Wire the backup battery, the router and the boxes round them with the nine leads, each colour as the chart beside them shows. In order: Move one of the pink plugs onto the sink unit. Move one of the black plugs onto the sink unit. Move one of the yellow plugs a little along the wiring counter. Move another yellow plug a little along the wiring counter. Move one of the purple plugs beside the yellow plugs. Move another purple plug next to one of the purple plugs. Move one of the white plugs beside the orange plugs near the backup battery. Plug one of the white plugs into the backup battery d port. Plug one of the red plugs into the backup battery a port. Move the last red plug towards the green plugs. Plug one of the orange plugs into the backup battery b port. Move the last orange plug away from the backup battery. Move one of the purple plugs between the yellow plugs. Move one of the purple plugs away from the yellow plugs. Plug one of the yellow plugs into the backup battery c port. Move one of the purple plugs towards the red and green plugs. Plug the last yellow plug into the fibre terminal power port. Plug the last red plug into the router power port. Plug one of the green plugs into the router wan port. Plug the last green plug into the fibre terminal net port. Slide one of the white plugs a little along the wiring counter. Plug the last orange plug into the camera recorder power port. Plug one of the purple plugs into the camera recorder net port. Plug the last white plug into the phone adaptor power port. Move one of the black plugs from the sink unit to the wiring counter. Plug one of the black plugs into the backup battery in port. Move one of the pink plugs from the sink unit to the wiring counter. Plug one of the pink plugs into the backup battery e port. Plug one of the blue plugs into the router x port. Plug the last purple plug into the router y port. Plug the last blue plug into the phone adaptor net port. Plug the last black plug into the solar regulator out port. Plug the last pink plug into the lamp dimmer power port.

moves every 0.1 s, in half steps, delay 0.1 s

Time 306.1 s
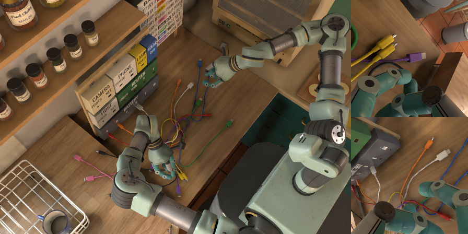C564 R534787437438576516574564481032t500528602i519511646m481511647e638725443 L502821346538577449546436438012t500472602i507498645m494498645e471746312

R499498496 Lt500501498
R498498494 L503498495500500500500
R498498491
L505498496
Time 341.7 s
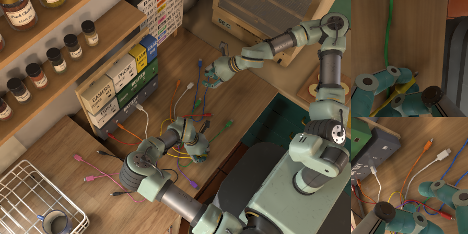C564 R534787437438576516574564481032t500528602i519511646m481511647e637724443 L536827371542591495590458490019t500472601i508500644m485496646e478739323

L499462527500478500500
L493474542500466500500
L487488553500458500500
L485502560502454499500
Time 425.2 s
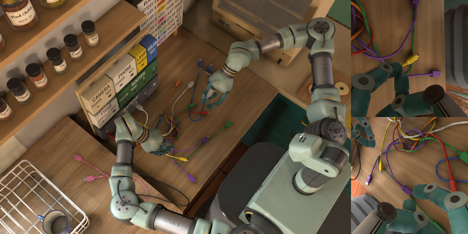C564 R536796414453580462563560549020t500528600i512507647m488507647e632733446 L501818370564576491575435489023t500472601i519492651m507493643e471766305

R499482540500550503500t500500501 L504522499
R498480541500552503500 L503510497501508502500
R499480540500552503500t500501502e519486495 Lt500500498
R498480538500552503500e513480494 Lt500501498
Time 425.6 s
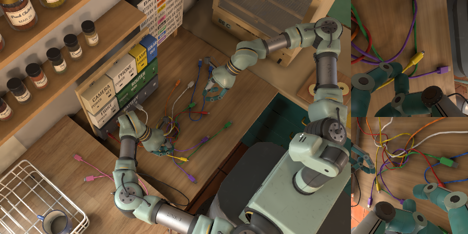C564 R535794421443579477573562530021t500528601i512507647m488507647e637732445 L502821370563577486575436483024t500471602i519492651m507493643e472766308

R498480538500552503500e509482495
R498480538500552503500t500500498
R499480540500552503500
R499478540500552503500t500499498
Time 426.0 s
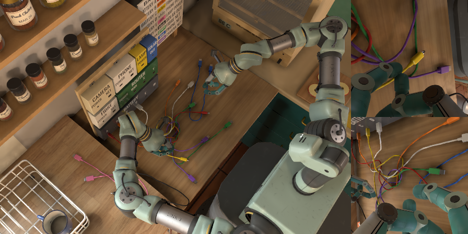C564 R535791428438578494578563508021t500528601i512507647m488507647e639730444 L502821370563577486575436483023t500472600i519492651m507493643e472767308

R498478538500552503500 Lt500499501
R498478535500548503500 Lt500499502
R498482528501540502500t500500501
R498486520501530502500
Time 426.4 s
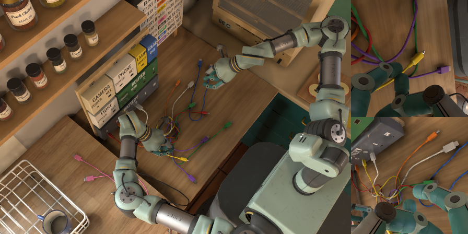C564 R535788435437577510576564487021t500528600i512507647m488507647e639729444 L502821370563577486575436483023t500472602i519492651m507493643e472766308

R501490510501518502500t500501502 Lt500500498
Lt500501498
R502496499
Rt500500498
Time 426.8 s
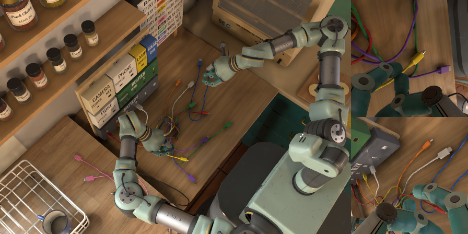C564 R535787437438577515574564481021t500528602i512507647m488507647e639729444 L502821370563577486575436483023t500472600i519492651m507493643e472767308

Rt500499498
Lt500500501
hold
Lt500499502
R498498494t500500501 L499498493
hold
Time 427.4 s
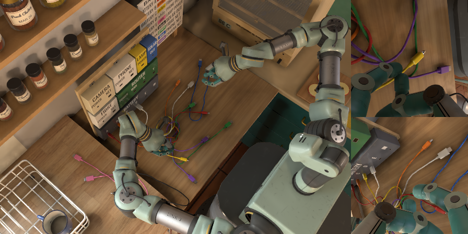C564 R534787437438577515574564481021t500528600i512507647m488507647e639729444 L502821370563577486575436483023t500472602i519492651m507493643e472767308

Rt500501502 Lt500500498
hold
Lt500501498
Rt500500498
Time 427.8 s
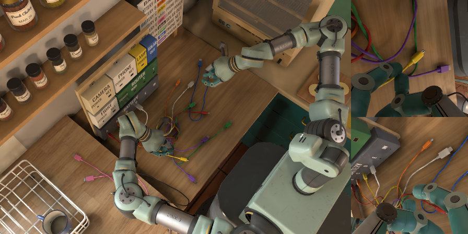C564 R534788437438577515574564481021t500528601i512507647m488507647e638729444 L501821370563577486575436483023t500472600i519492651m507493643e472767308

hold
Rt500499498 Lt500500501
Le499478511
Lt500499502e497462513
Rt500500501 Le496444514
Le498442520
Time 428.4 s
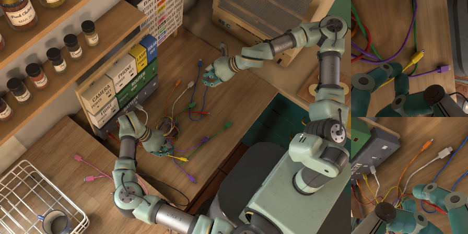C564 R534787437438577515574564481021t500528600i512507647m488507647e638728444 L502821370563577486575436483023t500472602i519492651m507493643e471762309

Rt500501502 Lt500500498e501440523
Lt500501498e504444523
Le508440528
Rt500499498e493500501 Le510444528
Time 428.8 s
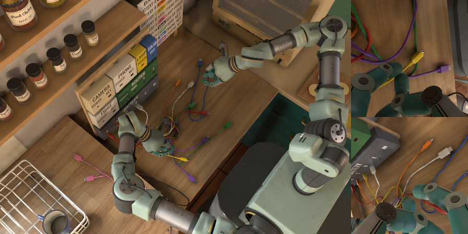C564 R534788437438577515574564481021t500528602i512507647m488507647e638729444 L502821370563577486575436483023t500472600i519492651m507493643e471752311

Re493498501 Le514444532
Lt500500501e517448533
hold
Lt500499502e511478519
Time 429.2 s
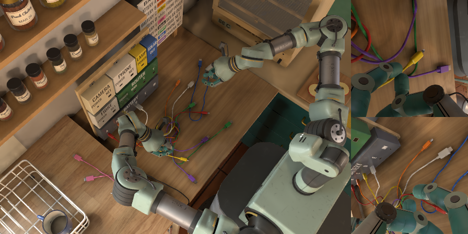C564 R534787437438577515574564481020t500527600i512507647m488507647e638729444 L502821370563577486575436483023t500472601i519492651m507493643e473743315

Rt500500501
Rt500501501
Rt500501502 Lt500500498
Rt500501502 L500498497t500501498
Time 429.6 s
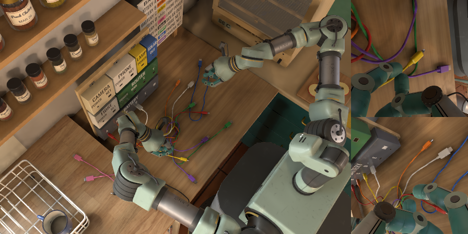C564 R534787437438577515574564481021t500528601i512507647m488507647e638728444 L502821370563577486575436483024t500471602i519492651m507493643e474742316

hold
Rt500499498 Li493501496m487504502
hold
Lm487502502
